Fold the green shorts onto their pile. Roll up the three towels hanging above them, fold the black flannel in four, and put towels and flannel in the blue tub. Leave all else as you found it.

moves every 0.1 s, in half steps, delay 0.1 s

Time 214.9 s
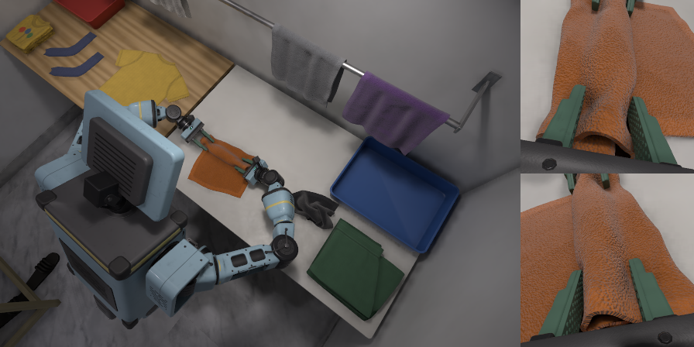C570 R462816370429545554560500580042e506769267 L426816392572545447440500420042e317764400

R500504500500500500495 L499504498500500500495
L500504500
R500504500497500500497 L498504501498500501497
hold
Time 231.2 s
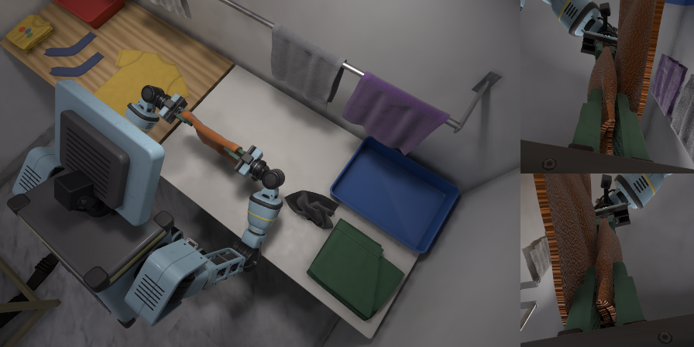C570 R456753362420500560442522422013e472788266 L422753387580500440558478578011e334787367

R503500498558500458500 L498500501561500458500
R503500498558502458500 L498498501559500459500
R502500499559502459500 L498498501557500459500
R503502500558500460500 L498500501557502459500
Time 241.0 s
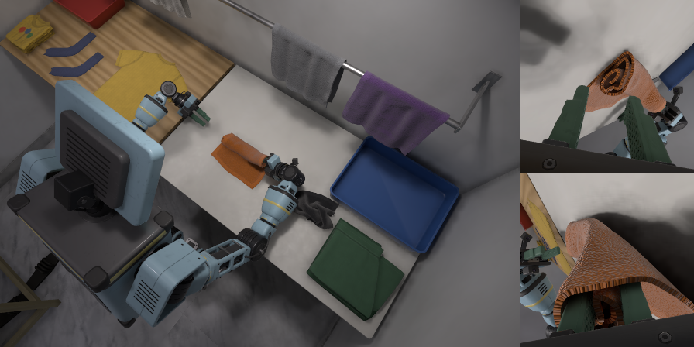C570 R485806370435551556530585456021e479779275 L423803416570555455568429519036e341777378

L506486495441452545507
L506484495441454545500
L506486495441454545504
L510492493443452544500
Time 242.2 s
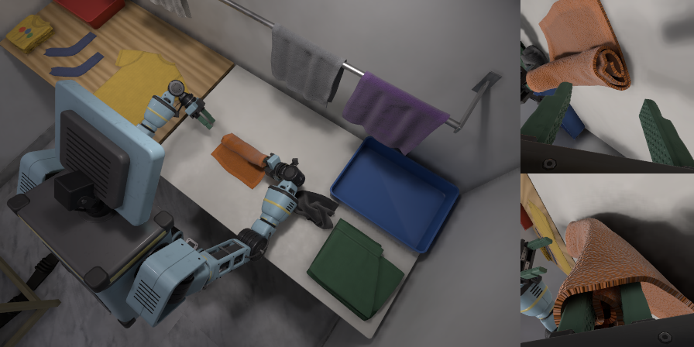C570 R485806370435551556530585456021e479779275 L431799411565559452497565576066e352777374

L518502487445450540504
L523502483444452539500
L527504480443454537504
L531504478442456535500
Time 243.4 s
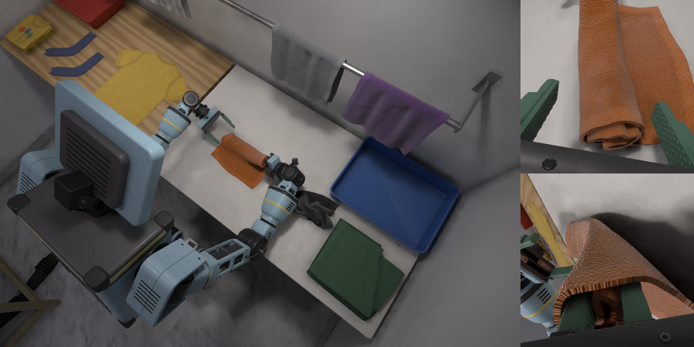C570 R485806370435551556530585456021e479779275 L449802398569549447431524431090e368779362

L506524495477484512500
L500528500482490506500
L500528500485492506500
L501524502
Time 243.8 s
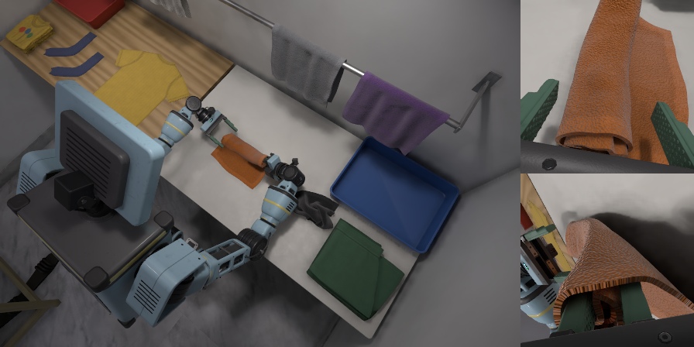C570 R485806370435551556530585456021e479779275 L451807396571546447439504421090e369779361

L501522502498498501500
L498522501
L499522498
L500520500
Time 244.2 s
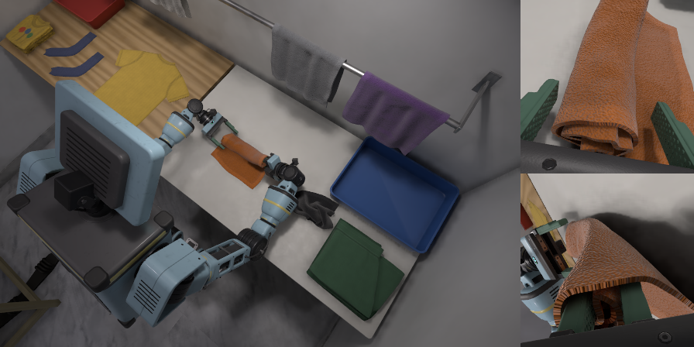C570 R485806370435551556530585456021e479779274 L451812397571546447440500420090e369779362

L500520500
L500512500
hold
hold
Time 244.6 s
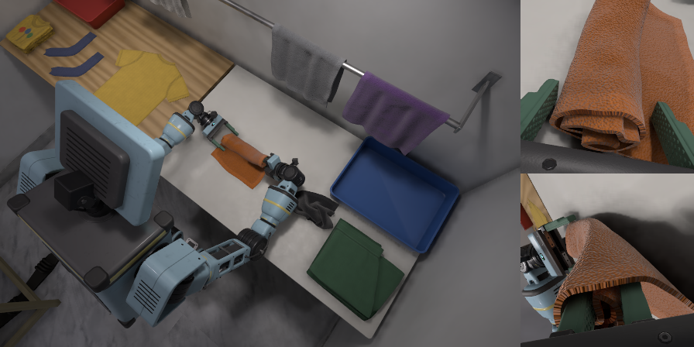C570 R485806370435551556530585456021e479779274 L451815396571546447440500420090e369778362

L500500500500500500495
hold
L500500500500500500495
hold
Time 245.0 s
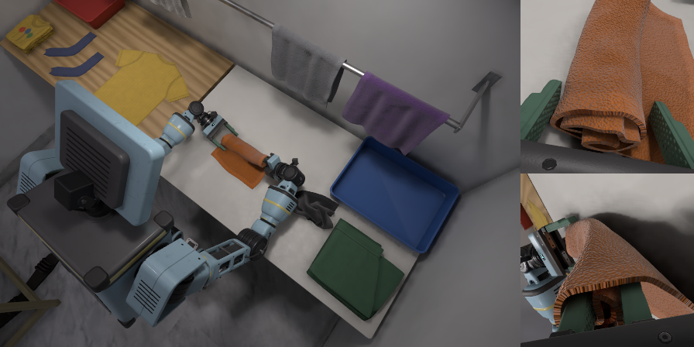C570 R485806370435551556529585456021e479779274 L451815396572546447440500420080e369778362

L500500500500500500497
hold
L500500500500500500495
hold
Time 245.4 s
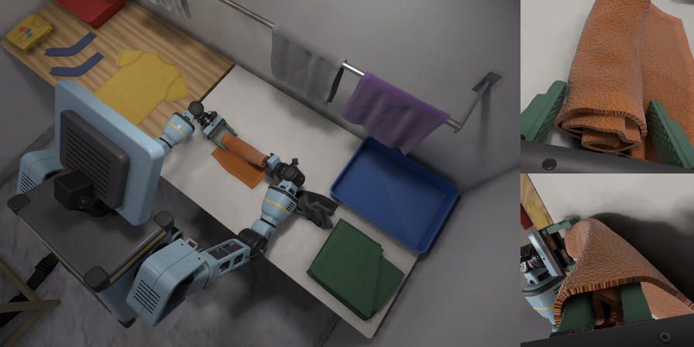C570 R485806370435551556529585456021e479779274 L451815396572546447440500420072e369778362

L500500500500500500495
hold
L500500500500500500496
hold
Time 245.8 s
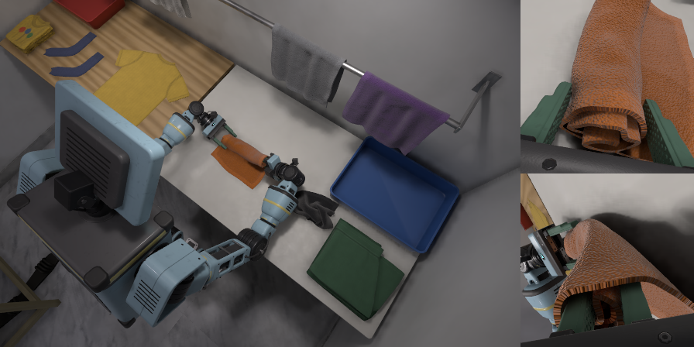C570 R485806370435551556530585456021e479779274 L451815396572546447440500420063e369778362

L500500500500500500495
hold
L500500500500500500495
hold
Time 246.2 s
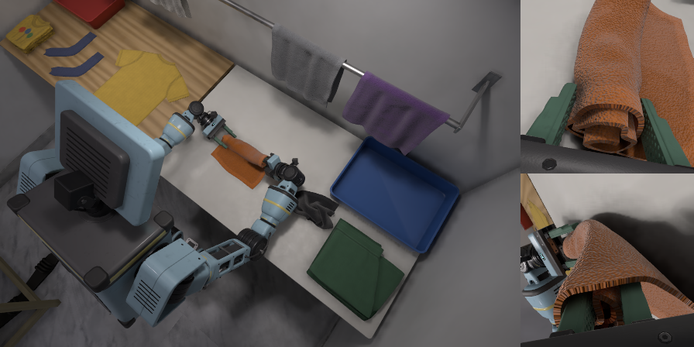C570 R485806370435551556529585456021e479779274 L451815396572546447440500420053e369778362

L500500500500500500497
hold
L500500500500500500495
hold
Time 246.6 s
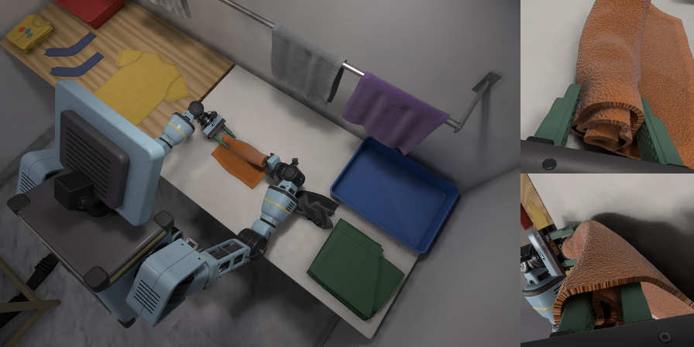C570 R485806370435551556529585456021e479779274 L451815397572546447440500420045e369778362

L500500500500500500495
hold
L500500500500500500497
hold
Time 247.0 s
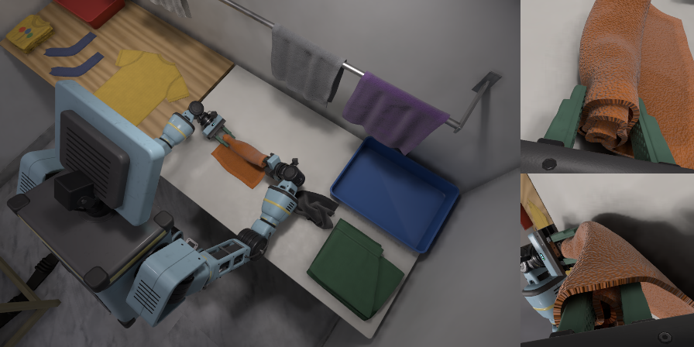C570 R485806370435551556529585456021e479779275 L451815397572546447440500420038e369778362

L500500500500500500495
hold
L500500500500500500495
hold
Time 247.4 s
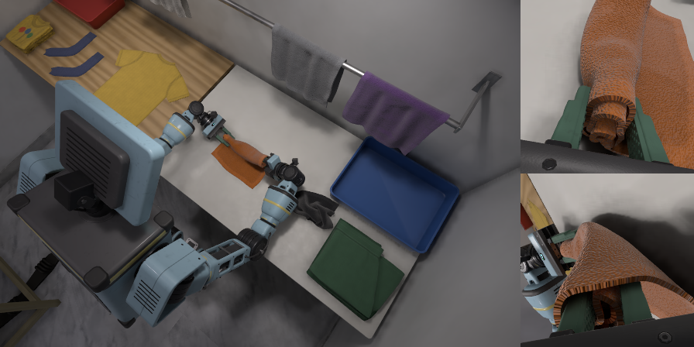C570 R485806370435551556530585456021e479779275 L451815397572546447440500420029e369778362

L500500500500500500495
hold
L500502500500500500495
hold
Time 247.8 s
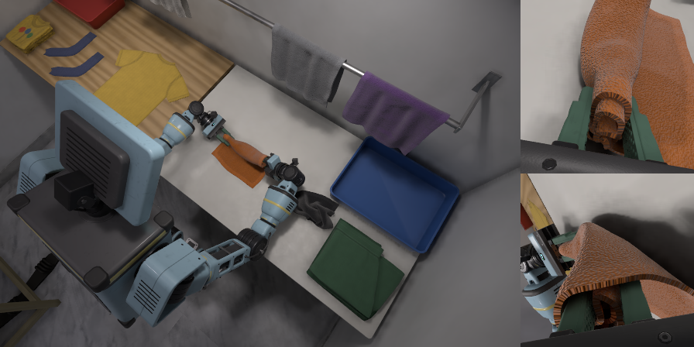C570 R485806370435551556530585456021e479779275 L451815396572546447440500420025e369778362

L498500501
hold
L500500500500500500495
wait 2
R500506500
R502512499
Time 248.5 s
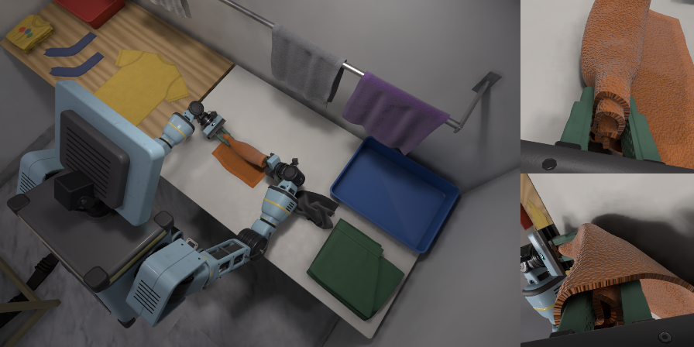C570 R485806370435551556529585456021e479779275 L451815397572545447440501420024e369778362

R509506491
R517492485
R523484483
R524484482 L500500500500500500505
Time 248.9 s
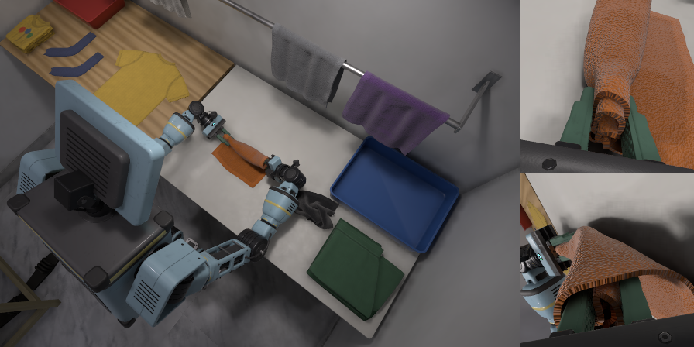C570 R487806369435551556529585456021e479779274 L451815396572545447440501420024e369778362

R525484480 L498502501
R523484481
R521484482
R524484482
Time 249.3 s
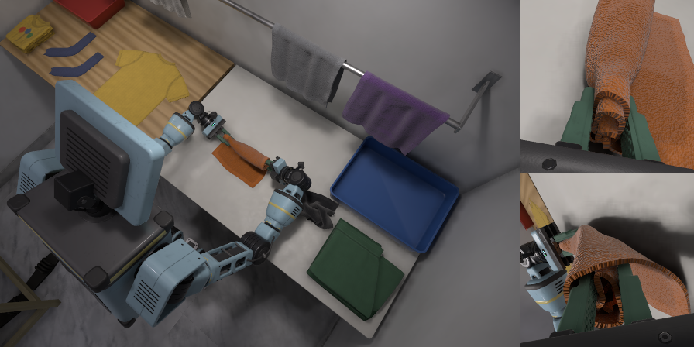C570 R491803365435551556529585456021e482778271 L451815396572545447440501420024e369778362

R521486482
R521486482
R521486482
R520486483
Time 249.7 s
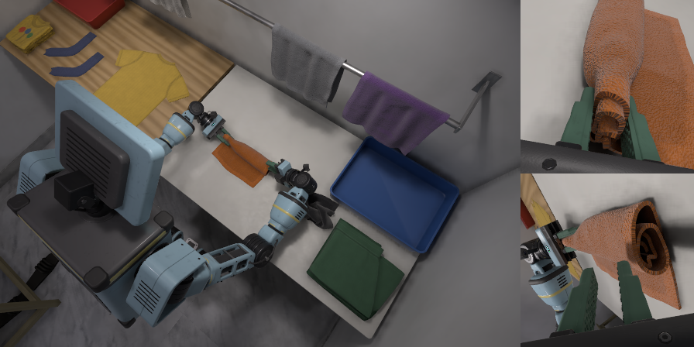C570 R496800361435551556530585456021e484777269 L451816397572545447440501420024e369778362

R511492492 L500500500
R503498498
R500500500
hold
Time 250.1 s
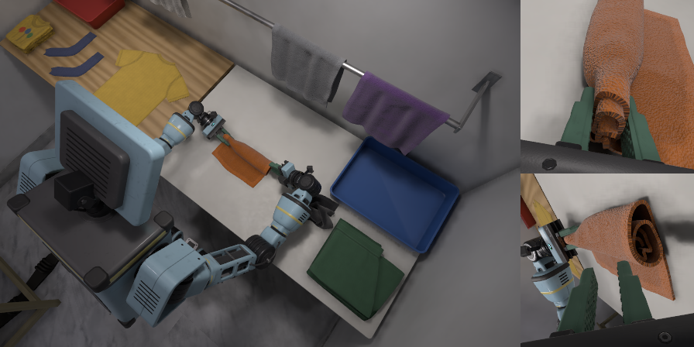C570 R499798359435551556529585457021e486776268 L451815397572545447440501420024e368778362

R500500500494504502507
R498504501473520517500
R498506501452536533511
R497506502440544539500
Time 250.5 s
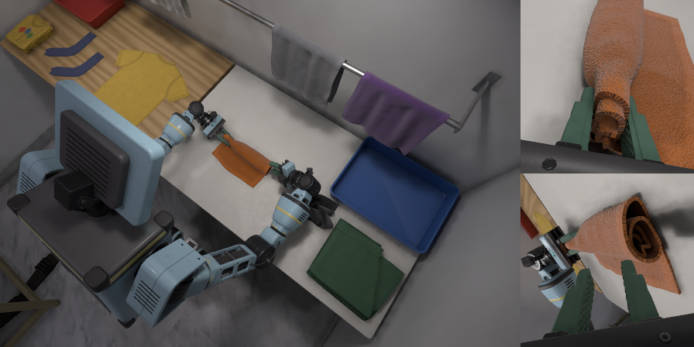C570 R499798359436553556512578438036e486776268 L451815396572545447440501420024e369778362

R498504504438544540507
R498504504436546542500
R498504501436546542507
R498504501438546540500
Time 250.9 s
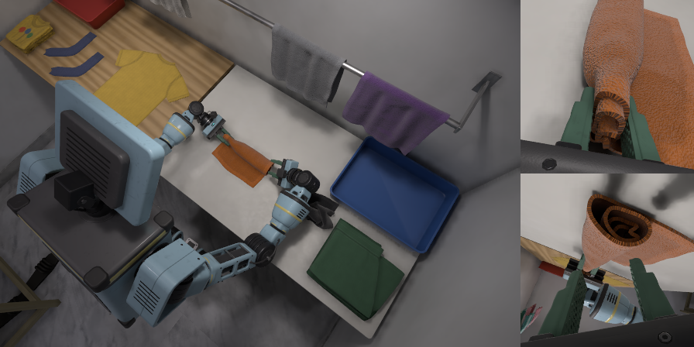C570 R498799359437558552472545415049e486775269 L451815397572545447440501420024e369778362

R497504502438546540504
R494504505441546541500
R492500506443548541504
R494500505445550540500
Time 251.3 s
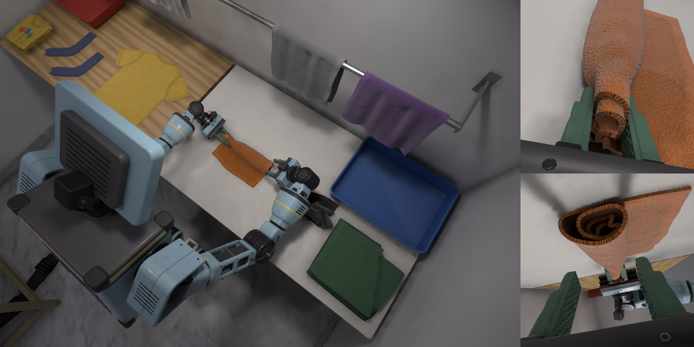C570 R497800360436560548436493423058e486774272 L451815397572545447440501420024e369778362

R494500505445550540504
R492500506445550540500
R492500506445550540504
R494500505445550540500
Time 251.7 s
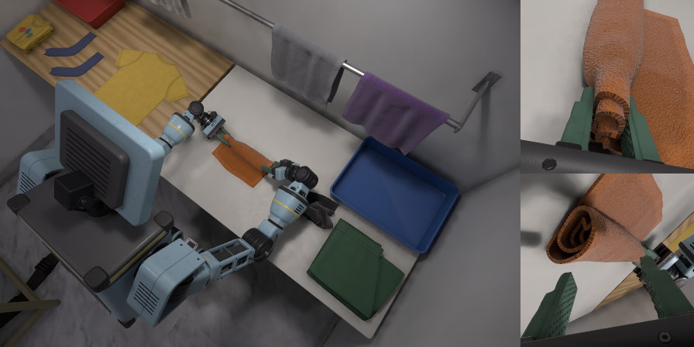C570 R496800361436559548424447463066e484775274 L451815397572545447440501420024e369778362

R494500505445550540504
R492500506445548540500
R492500506445548540504
R490502507446548542500
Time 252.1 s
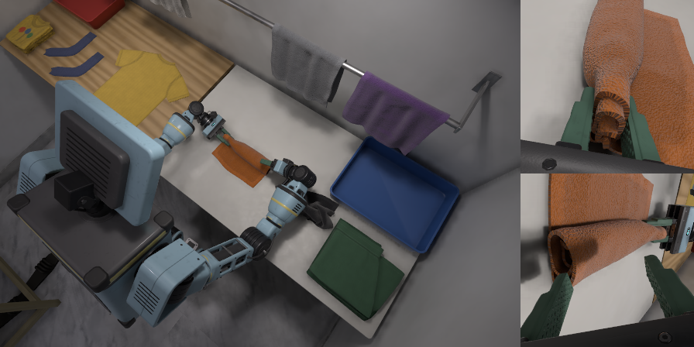C570 R494800362435559548440421516074e482776275 L451815396572545447440501420024e369778362

R489506508447546543504
R487508509446544545500
R487506509446542545504
R487504509449542545500
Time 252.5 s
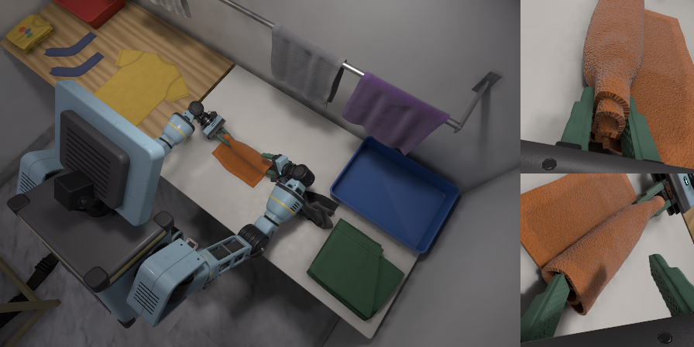C570 R492801364433556548480424562082e480776277 L451815397572545447440501420024e369778362

R487504509449544545504
R487506509447544543500
R487506509447544543504
R487506509446544545500
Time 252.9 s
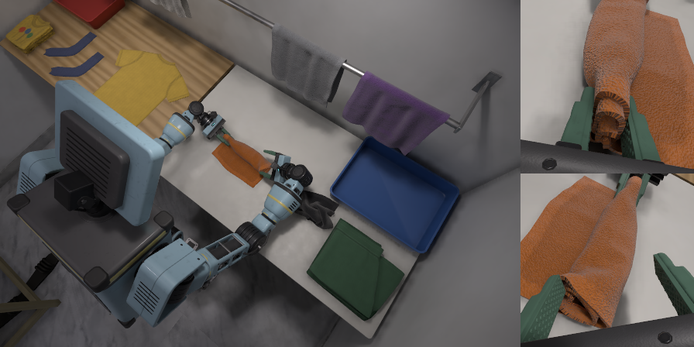C570 R489802366430551550526454585090e477777280 L451815396572545447440501420024e369778362

R489508508449540542500
R492516506465528530500
R497524502480516520500
R500528500488510514500
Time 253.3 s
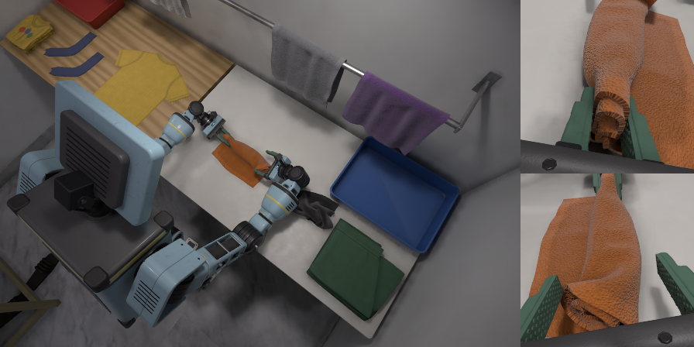C570 R487805368429548553557493582090e474779281 L451815397572545447440501420024e369778362

R501528502491508511500
R500526500496506508500
R500522500
R500522500500500500500
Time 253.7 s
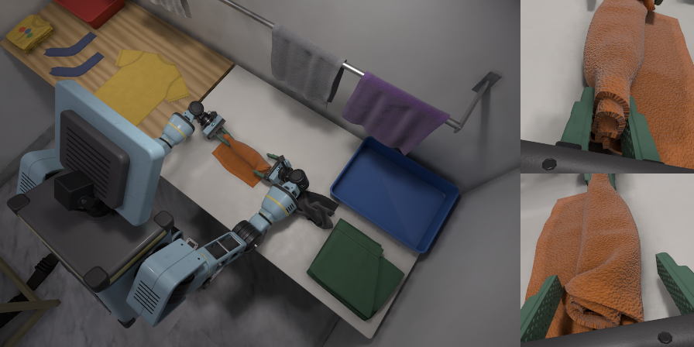C570 R487810368429545554560500580090e474779281 L451815397572545447440501420024e369778362

R498522501
R498522501
R500520500
hold
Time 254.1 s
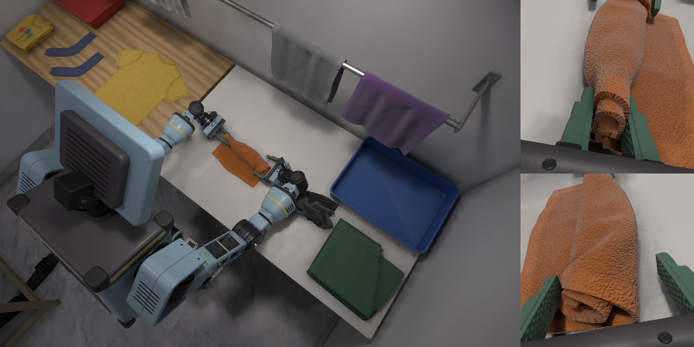C570 R487815368429545554560500580090e474779282 L451815396572545447440501420024e369778362

R500504500
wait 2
R500502500500500500495
hold
R500500500500500500495
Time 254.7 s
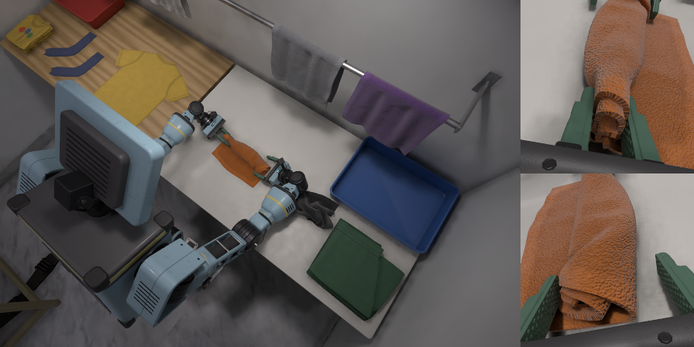C570 R487816368429545554560500580085e474778282 L451815396572545447440501420024e369778362

hold
R500502500499500498497
hold
R500500500502500499495
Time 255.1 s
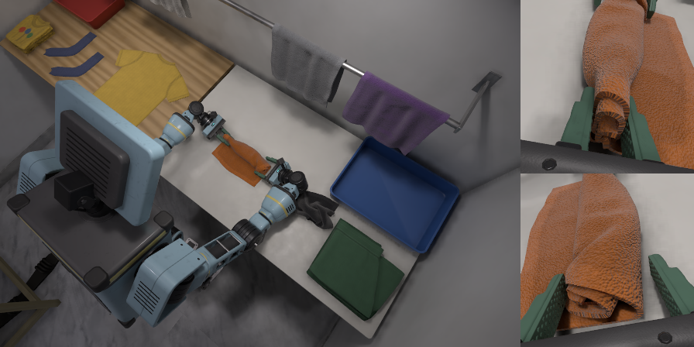C570 R487816368429545553560500580077e474778282 L451815396572545447440501420024e369778362

hold
R500502500500500500495
hold
R500500500500500500495
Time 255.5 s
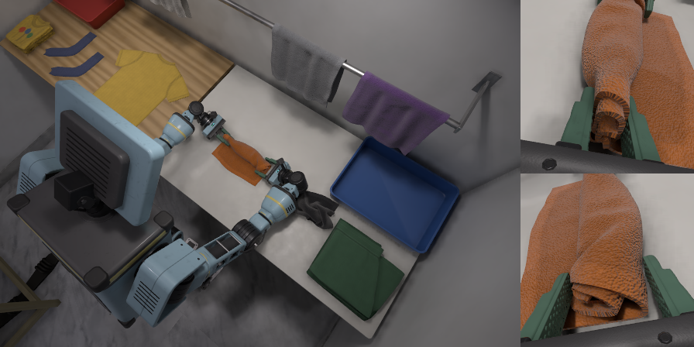C570 R487816367429545553560500580067e474779282 L451815396572545447440501420024e369778362

hold
hold
hold
R500502500500500500495
hold
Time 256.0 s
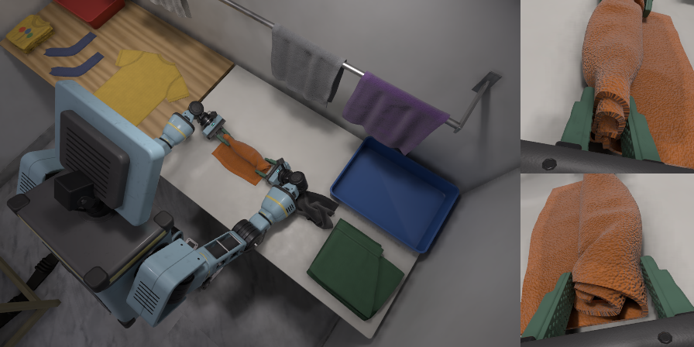C570 R487816367429545553560500580058e474779282 L451815396572545447440501420024e369778362

R500500500500500500495
hold
R500502500500500497497
hold
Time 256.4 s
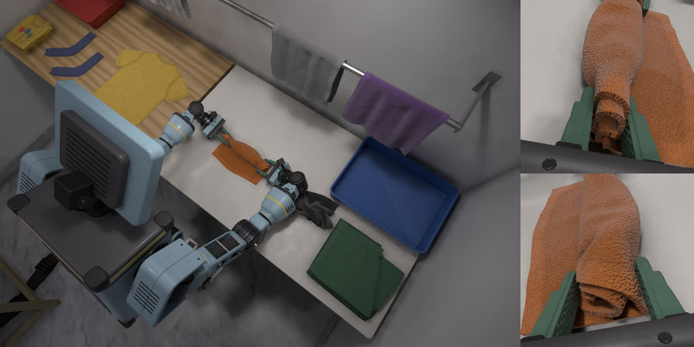C570 R487816367428545553560501580053e474779282 L451815396572545447440501420024e369778362

R500502500500500500500
hold
R500500500500500500495
hold
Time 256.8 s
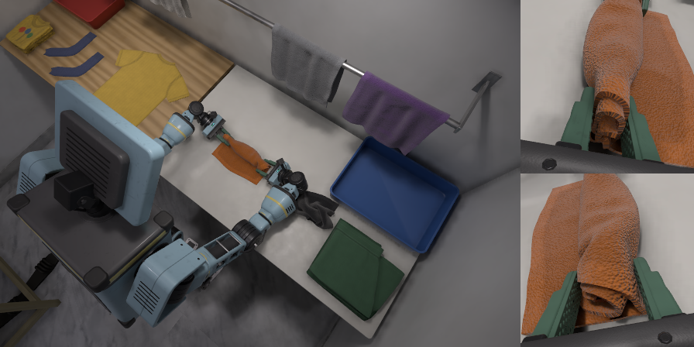C570 R487816367429545553560500580050e474779282 L451815396572545447440501420024e369778362

R500502500500500500495
R500502500
R500500500500500500497
hold
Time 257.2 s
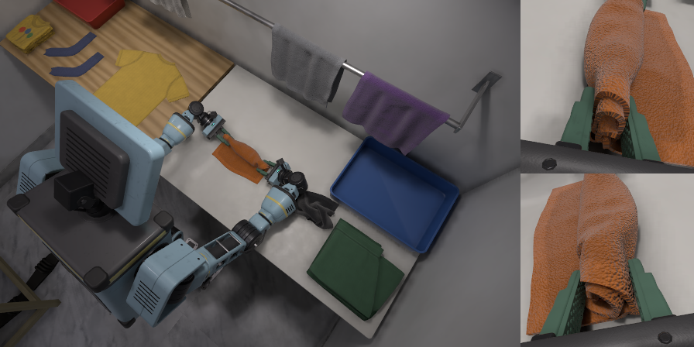C570 R487816367428545553560500580041e474779282 L451815396572545447440501420024e369778362

hold
hold
R500502500499500498495
hold
R499502498500500500495
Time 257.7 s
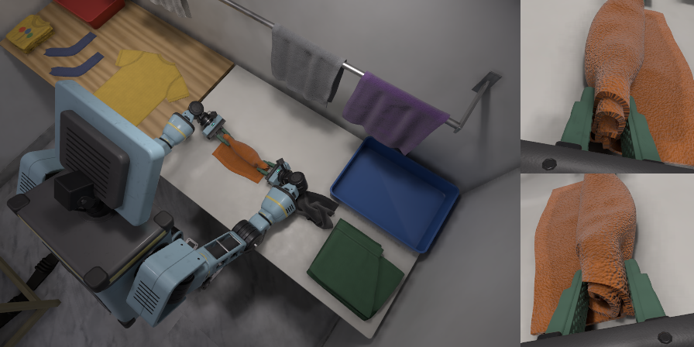C570 R487816367429545553560500580034e474779282 L451815396572545447440501420024e369778362

hold
R500502500500500500495
hold
R500502500500500500496
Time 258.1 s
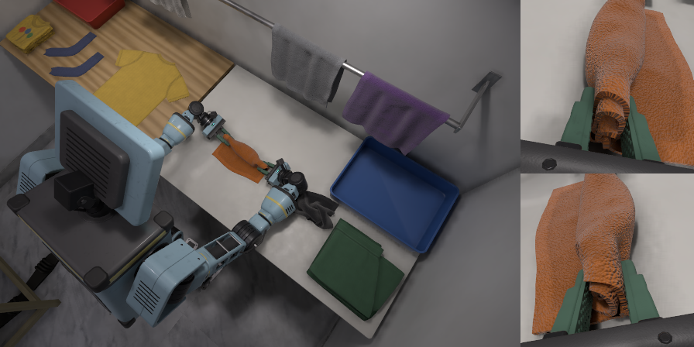C570 R486816367429545553560500580028e473779282 L451815396572545447440501420024e369778362

hold
R500502500499500498495
hold
R500504500500500500500
hold
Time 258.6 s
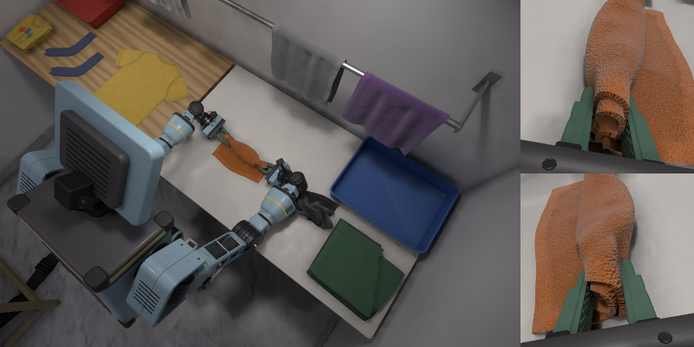C570 R487816367429546553560500580025e473779282 L451815396572545447440501420024e369778362

R500502500500500500495
hold
hold
R499486498502500503500 L499484498496500498500
R499468498505500506500 L498466497494500495500
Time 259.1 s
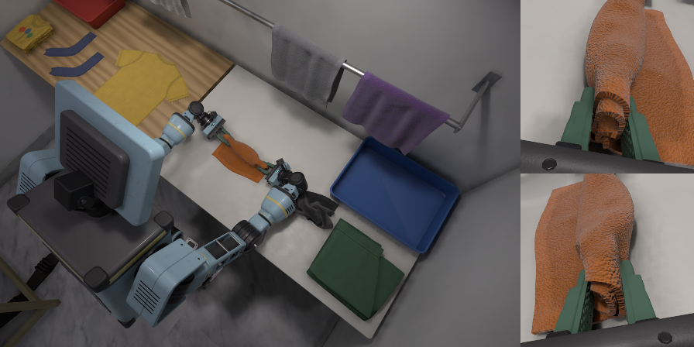C570 R487816367429545554560500580025e473779282 L451815396572545447440501420024e369778362

R499458498506500508500 L498458497493500490500
R499458498507500510505 L498458497493500490500
R499460498507500510500 L498458497493500490500
R499458498512498506500 L498460494496500488500
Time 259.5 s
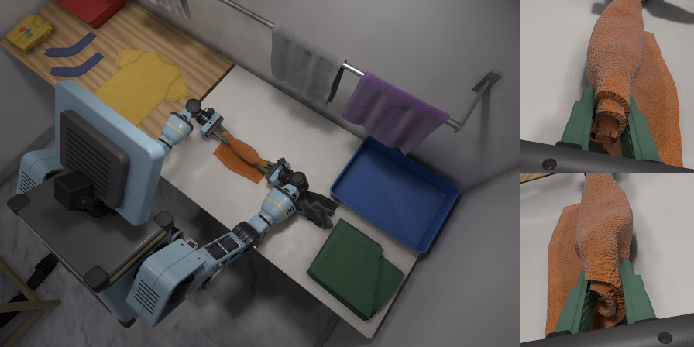C570 R486808366427539555560500580024e473780280 L450808396574539445440500420023e368780361

R496460495529492496500e501508487 L496462491511506475500
R494460492549488486500 L491462487528512460500
R492462489557486480500 L489460485536516451500
R491462487559484479500 L488460484538516450505
